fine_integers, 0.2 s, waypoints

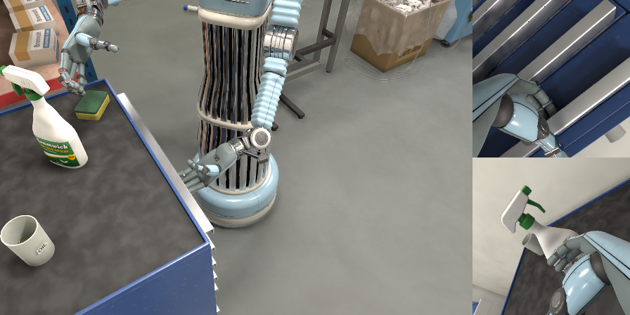R 517 -190 290, 30 95 -13, 88 -33 -34, 108, tips 16 23 126, 25 155 127, 7 155 127, -11 156 122, -28 156 103. L 599 63 72, 55 -45 70, -54 44 71, 56, tips 16 -53 128, 25 -125 127, 6 -125 127, -11 -126 122, -28 -128 106. Camera 1108 373 807, -62 -20 -76, -32 95 1
51746,-18958,28996,-16470,-8061,-11137,10800,1608,2282,12634,2492,15525,12731,655,15509,12731,-1141,15581,12247,-2803,15588,10297,59873,6313,7160,7409,3511,8402,5588,1642,-5270,12791,2483,-12522,12733,624,-12495,12727,-1123,-12596,12239,-2754,-12846,10610

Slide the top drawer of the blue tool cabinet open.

51906,-19247,28919,-16473,-8040,-11142,10800,1608,2282,12634,2492,15526,12730,655,15507,12731,-1141,15580,12247,-2804,15589,10297,59681,6410,8240,7355,3489,8424,5627,1638,-5272,12789,2481,-12540,12734,635,-12572,12722,-1126,-12578,12238,-2750,-12830,10613
